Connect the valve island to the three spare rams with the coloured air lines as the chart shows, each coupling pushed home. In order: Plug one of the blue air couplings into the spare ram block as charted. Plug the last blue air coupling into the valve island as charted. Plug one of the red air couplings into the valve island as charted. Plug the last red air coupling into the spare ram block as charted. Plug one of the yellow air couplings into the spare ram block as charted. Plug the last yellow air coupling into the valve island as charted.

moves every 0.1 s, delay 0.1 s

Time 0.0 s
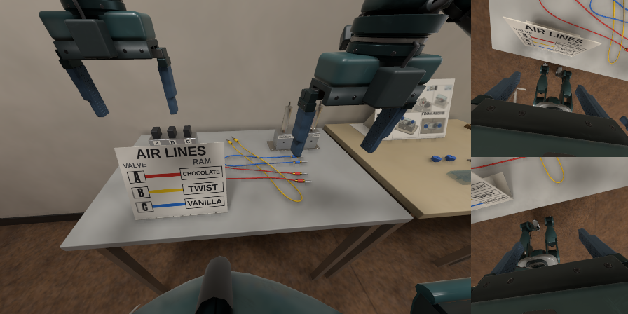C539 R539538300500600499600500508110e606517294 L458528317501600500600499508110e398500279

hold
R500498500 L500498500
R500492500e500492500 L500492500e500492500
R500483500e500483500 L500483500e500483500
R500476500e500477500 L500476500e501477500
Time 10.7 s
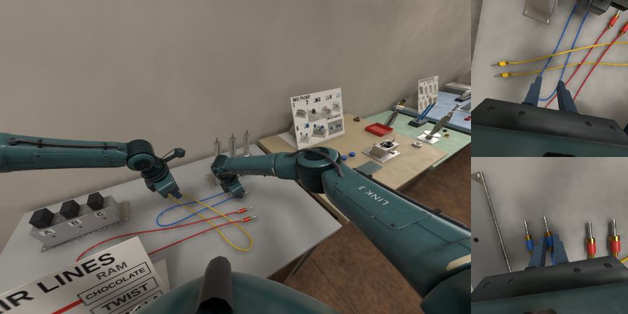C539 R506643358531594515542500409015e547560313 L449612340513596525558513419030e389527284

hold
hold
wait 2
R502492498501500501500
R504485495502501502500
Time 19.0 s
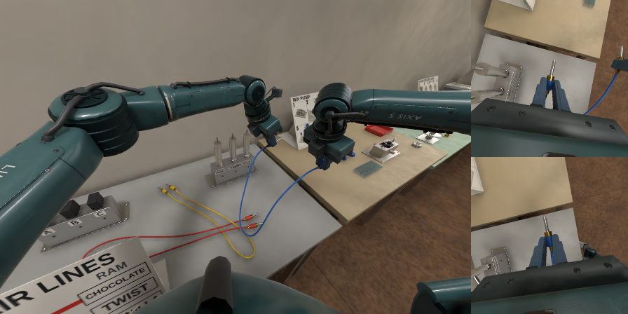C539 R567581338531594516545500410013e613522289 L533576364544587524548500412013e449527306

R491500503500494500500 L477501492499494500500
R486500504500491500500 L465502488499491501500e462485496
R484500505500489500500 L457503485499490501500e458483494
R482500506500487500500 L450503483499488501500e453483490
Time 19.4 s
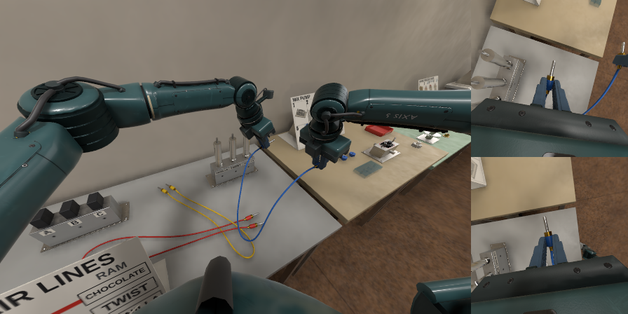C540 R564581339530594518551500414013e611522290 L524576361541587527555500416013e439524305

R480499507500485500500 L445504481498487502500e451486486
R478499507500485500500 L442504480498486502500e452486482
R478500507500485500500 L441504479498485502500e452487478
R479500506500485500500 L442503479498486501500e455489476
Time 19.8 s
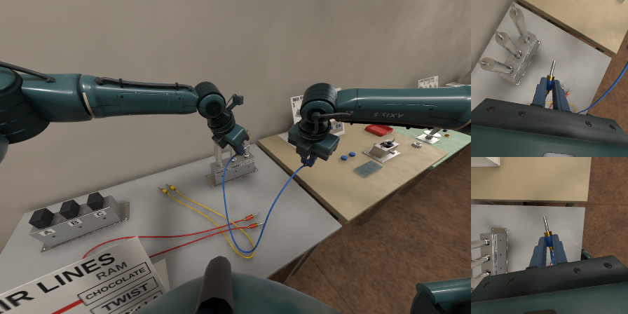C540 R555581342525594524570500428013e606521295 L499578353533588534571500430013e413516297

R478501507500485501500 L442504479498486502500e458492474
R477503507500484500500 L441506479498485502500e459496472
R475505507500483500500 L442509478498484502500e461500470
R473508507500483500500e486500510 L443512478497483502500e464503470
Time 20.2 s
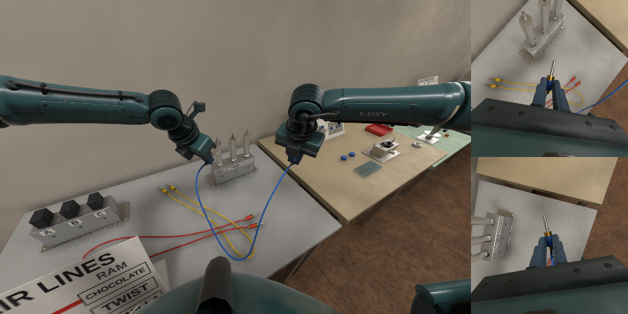C539 R546582345519594528583500444013e603521297 L477580345525589538583500444013e399514289

R471512508500483500500e484502512 L443515477497482502500e466506469
R469516508500482500500e482505513 L445517477497482501500e468509468
R468519508500481500500 L446520477497482501500e470513467
R467520508500481500500 L446521476496481501500e473514466
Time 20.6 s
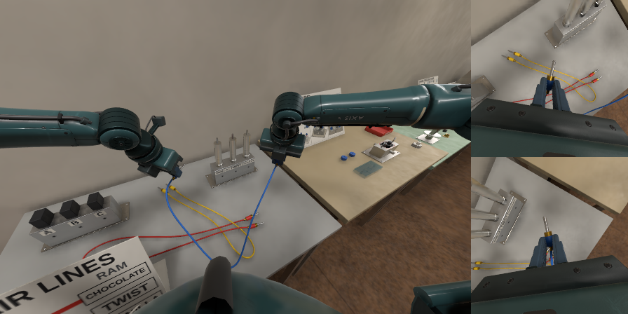C539 R532588348510594532595500470013e594523304 L450587334513591539596499470013e381518272

R467519508500481500500 L447521476496481501500e473522464
R466520507500481501500 L447521475496481501500e474528461
R466521507501481501500 L448522475496481501500e478528460
R466524507501481500500 L449525475497481501500e482529459
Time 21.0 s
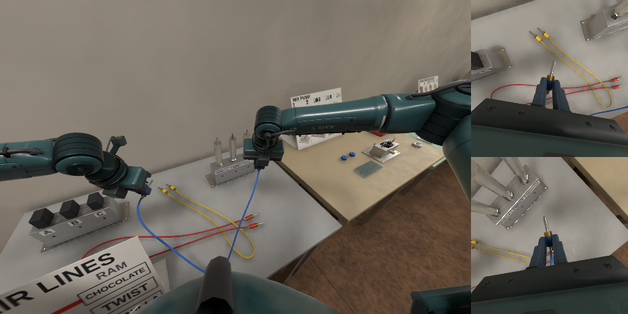C539 R520595351502594534600500494013e588526308 L430595325503593537600499494013e372526259

R466527506500481500500 L451528476497481500500
R466533506500481500500 L454533477497481500500
R466538505501481500500 L458538478497481500500
R468542506501483501500 L464541481498483500500
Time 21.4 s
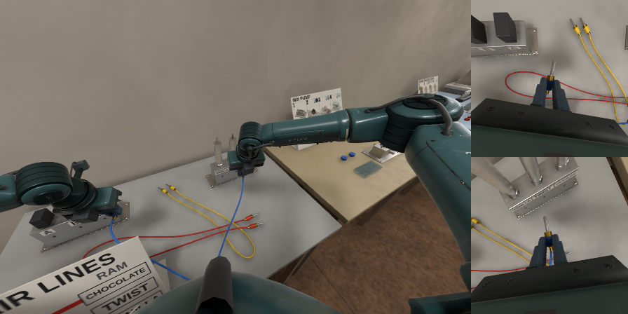C539 R504609355491594533597500526013e575536314 L407609314492595531597500526013e365538240

R471543507501485501500 L469541485498486499500
R478539509501490500500 L476537494499490500500
R484532510500494500500 L483531502500494500500
R490524510 L490524506500497500500
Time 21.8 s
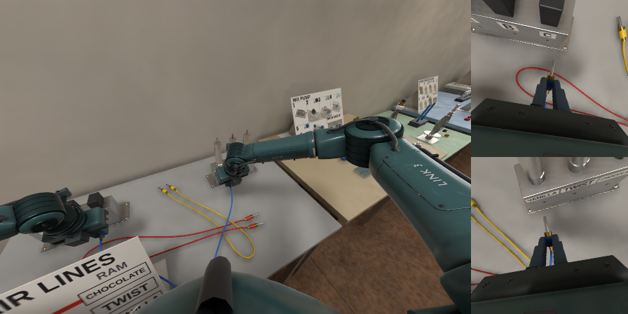C539 R493626358485594532590500543013e564547316 L395626310487596527590500544013e365541239

R495517508 L495517507
R498509505e496505499 L498508505e501506505
hold
L499500499
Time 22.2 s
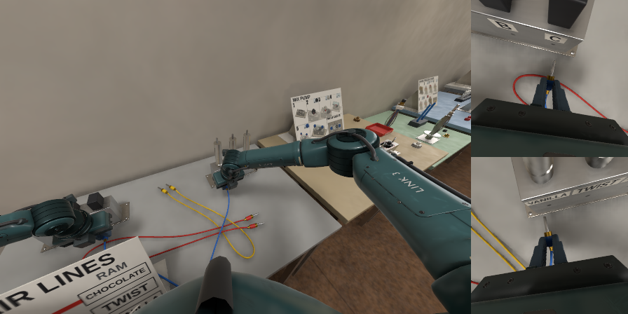C540 R490633361484594531590500545013e561550315 L392632312487596526589500545013e365543241

hold
hold
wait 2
L501498503
L501497505
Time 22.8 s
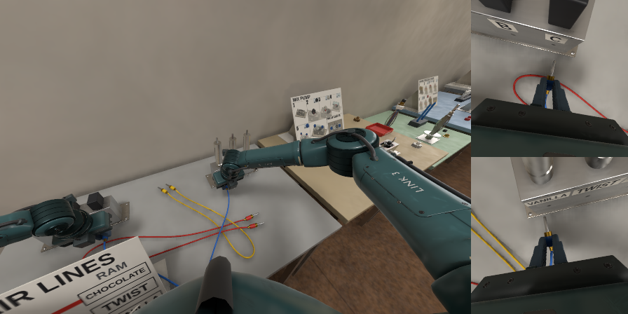C539 R490632361484594531590500544013e561550316 L392632312487596526589500545013e365543242

hold
hold
hold
hold
L501500501
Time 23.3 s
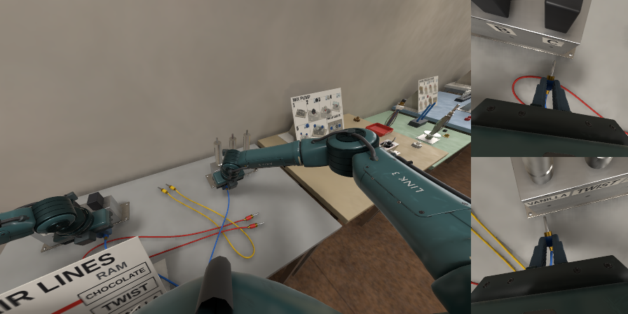C539 R490632361484594531590500544013e561550316 L392631313487596526589500545013e366543242

L503500503
L505499505
hold
hold
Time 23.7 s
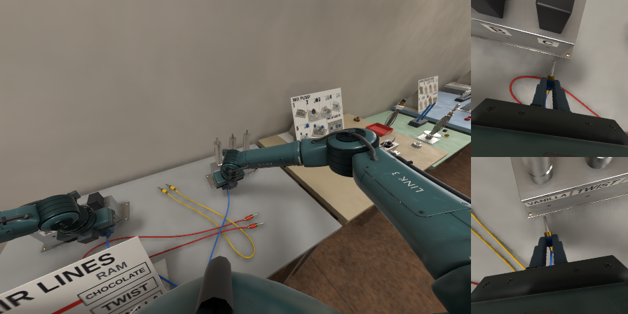C540 R490632361484594531590500544013e561550315 L394631315487596526589500545013e366543244

L500500500
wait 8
L499500500
R501499502 L497499500
R502499504 L495499500
R502498505 L495498500
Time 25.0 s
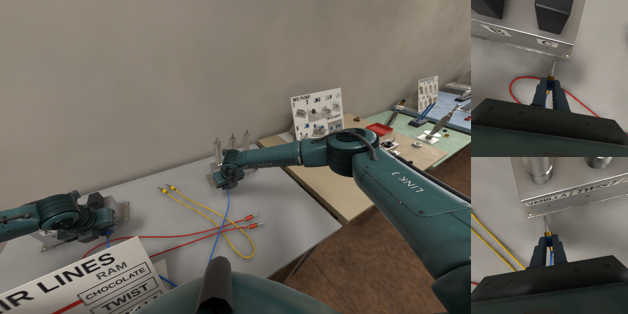C539 R491632361484594531590500544013e562550315 L393630315487596526589500545013e366543244

R502499504 L495498501
R502499504 L495498501
R502499504 L495499500
R502499504 L495499500
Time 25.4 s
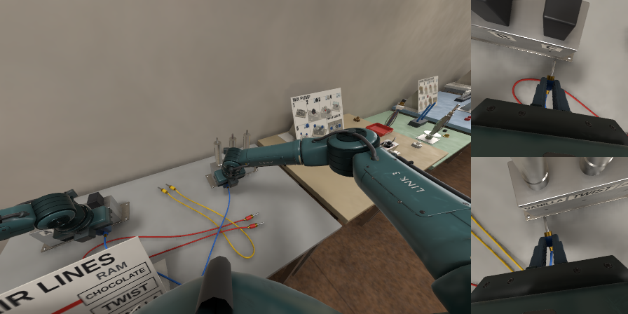C539 R491632363484594531590500544013e562550315 L391630315487596526589500545013e366543242

R501500504 L495499501
R500501504 L495499502
R499501504 L496500502
R499501504 L496502502
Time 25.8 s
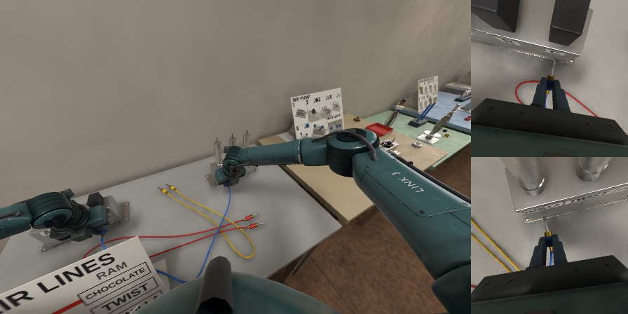C539 R492632365484594531590500544013e561550315 L389629315487596526589500545013e365543242

R498501504 L497503503
R498501504 L497502504
R498501504 L497501504
R498501504 L497501504
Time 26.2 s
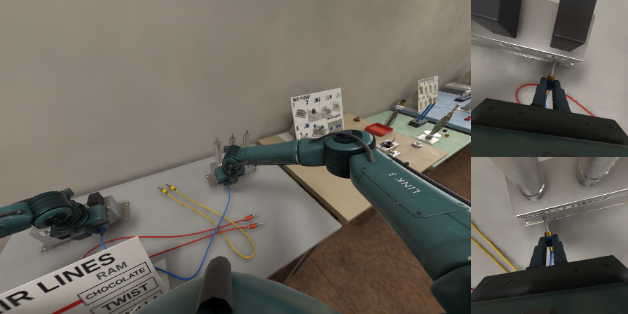C539 R491632367484594531590500544013e560551315 L388630317487596526589500545013e366543243

R498500504 L498501504
R498500504 L498500505
R498500503 L498500504
R499500502
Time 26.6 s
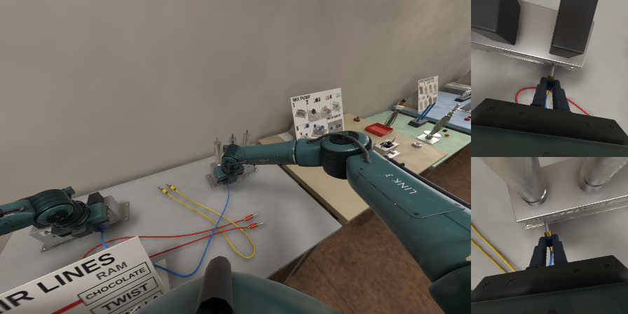C539 R490632368484594531590500544013e558552315 L387631318487596526589500545013e366543244

hold
hold
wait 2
R498500504 L498500504
R496500508 L496500508
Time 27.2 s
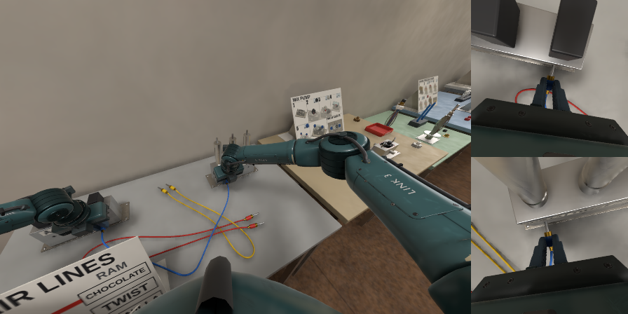C539 R490632369484594531590500544013e557552316 L386631319487596526589500545013e366543245

R494500511 L494500511
R494500512 L493500513
R494500513 L493500513
R493500515 L493500515
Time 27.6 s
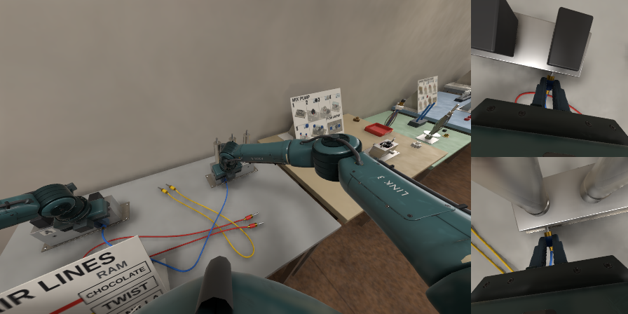C539 R488632373485594530590500545013e553554316 L384631323488596525589500545013e366543248

R493501514 L493500515
R494501511 L493500512
R495501511 L494500511
hold
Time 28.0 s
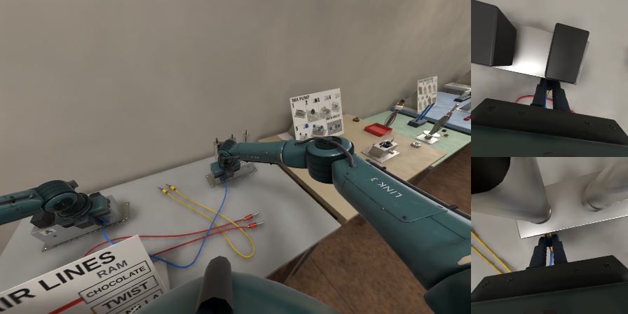C539 R487632374485594530590500544013e550554316 L383631325488596525589500545013e366543250

hold
R497501507 L497500506
R499501503 L499500503
R500501500 L500500500
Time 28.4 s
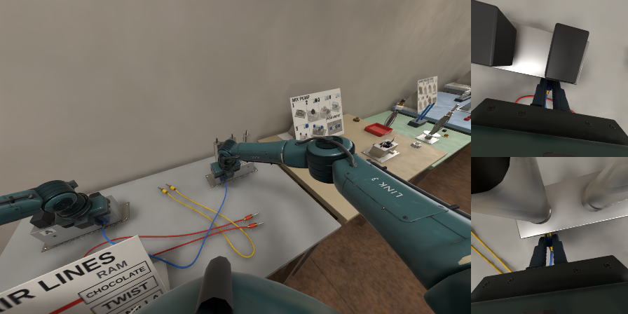C539 R488632373485594530590500544013e552554315 L384630324487596525589500545013e367543249

R501501499 L500500498
R501501498
hold
hold
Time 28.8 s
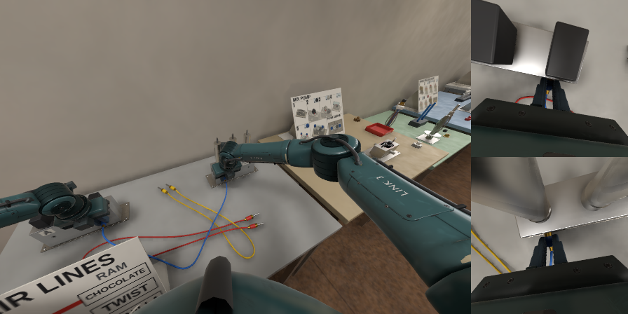C540 R488632373484593532590500544013e554553315 L384630323487595527589500545013e367543247

L501500498
R500500500500500500500
L501500498
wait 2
R500500499500500500518 L501500498499500500518
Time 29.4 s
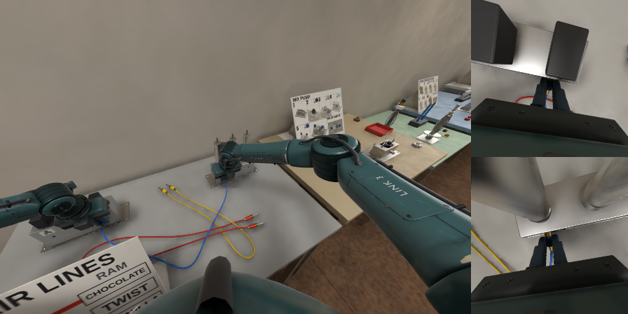C540 R488632373484593532590500544013e554553315 L384630323487595527589500545013e367543247

hold
hold
hold
R501499500 L500500500
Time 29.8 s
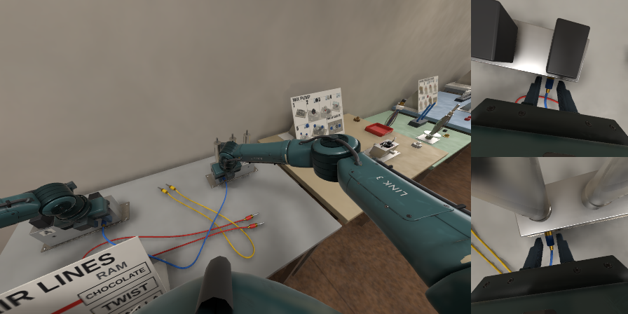C539 R488632373484593532590500544031e554553315 L384630323487596526589500545031e367543247

R502495498 L502492497
R503490495499500499500 L505481493500501500500
R504487494 L516476493500505499500
R504486494 L529478497500511499500
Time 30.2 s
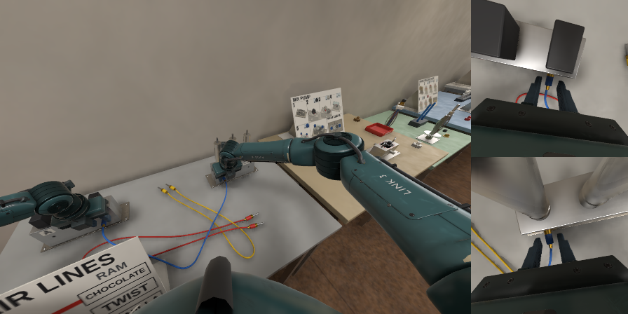C540 R489629371485594531590500544031e556551316 L386625321487596527590500544031e366542243

R508486495500502500500 L544488504499517498500
R514485495500504500500 L554499511499523498500
R518487495500505500500 L560507514499526498500e510499539
R520488496500506500500 L562510513499527498500e514500543
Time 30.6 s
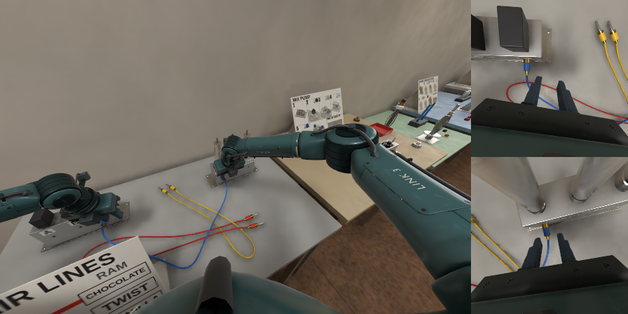C539 R492624369486594532591500542031e561547316 L402621323495596528597498522031e367542249

R525493497499507500500 L562508510500526499500e516499542
R531498499499509500500 L562507507501526499500
R534502499499511500500 L562504504502525499500
R534502499499512500500 L562502501502525500500
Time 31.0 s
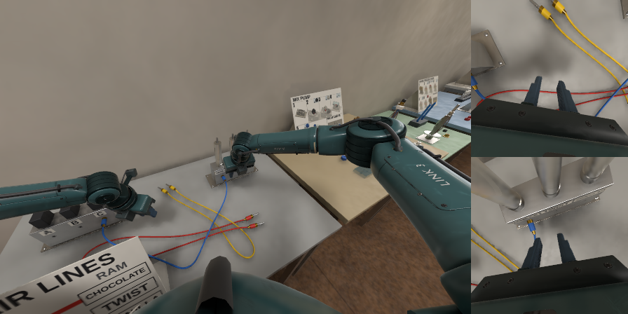C539 R505621368489594533595500530031e573543314 L432625327509596527598497479031e376542270

R533502500499511499500 L562501499503524500500e524503535
R533502500499511499500 L562500497504523499500e527502534
R533502500499511500500 L562500496503523499500e531503534
R533502500499511500500 L562499497503523499500e536503534
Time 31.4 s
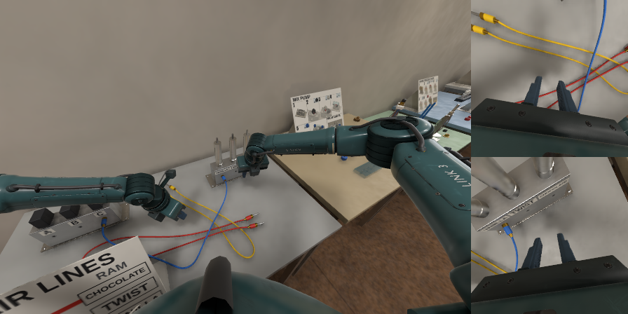C539 R517622368495594533599500516031e579542313 L455625327517595527587498451031e384543281

R532503500500510500500 L562499497502523499500
R530503500500510500500 L562499497501523500500
R527502500499509500500 L562499497501522500500
R525502499499508500500 L562499497500521500500e547502525
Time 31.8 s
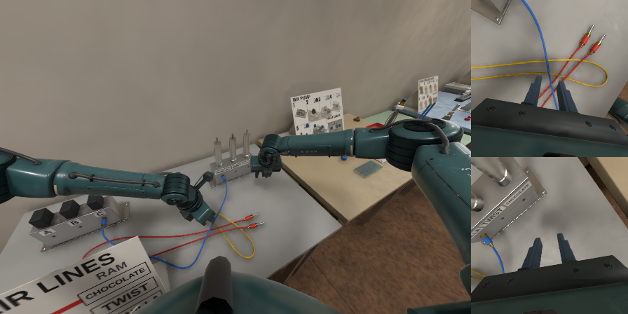C539 R532623367500594533600500499031e589542309 L485625325527594521562500422031e406545298

R522502499499507500500 L559500497500521500500e547501521
R521501500500507500500 L556500497500520500500e548502517
R517501500500506500500 L548505497500517499500
R513501500500504500500 L537510498500512499500
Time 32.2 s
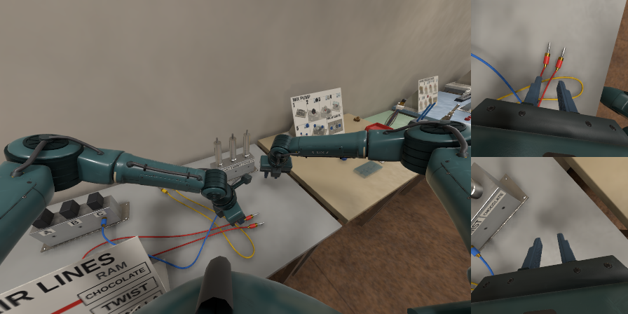C540 R541623367503595532599500488031e594542307 L510625323532594512536500407031e425546305

R511501500499504500500 L522515499500508500500
R510501500499503500500 L509516500
R506500500500502500500 L501512500
R502500500
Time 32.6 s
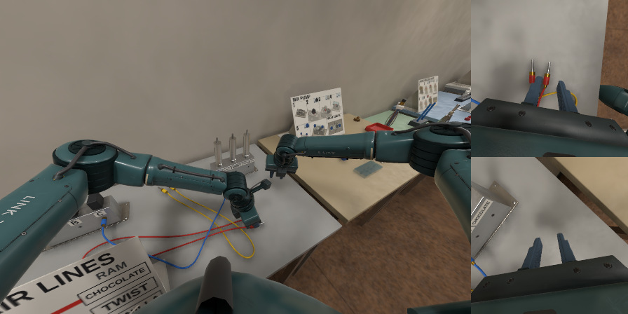C540 R545624367505595531599500483031e595542306 L518630323533594509527500404031e431551306

hold
hold
hold
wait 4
L499508502500499500500
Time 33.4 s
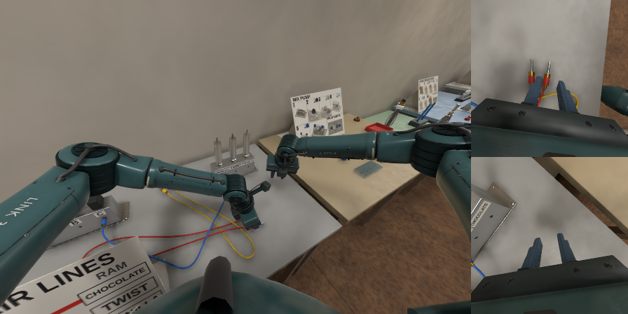C539 R546624367505595531598500483031e596542306 L518632323533594509527500404031e431551306

L500517503500498500500
L500521502500498500500
L500519502
L500514501500499499500
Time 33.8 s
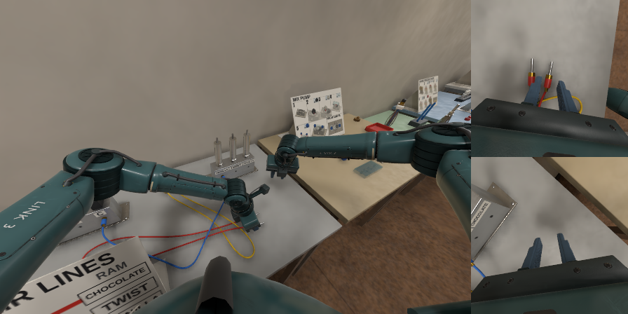C540 R546624367505595531598500483031e596542305 L517638324532594510530500405031e433556305

L500509500
L500504500500500500500e501499500
hold
hold
